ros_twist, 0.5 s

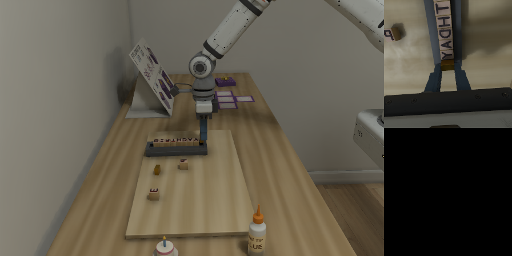R 620 -134 75, 0 0 -100, 3 -100 0, 23. Base. Camera 644 884 543, 1 -92 -40, -100 0 -2

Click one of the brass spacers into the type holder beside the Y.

twist: {linear: {x: 0.003, y: 0.002, z: -0.026}, angular: {x: 0.00, y: 0.00, z: 0.00}}
gripper: {position: 0.014}
cmd_vel: {linear: {x: 0.000, y: 0.000}, angular: {z: 0.000}}
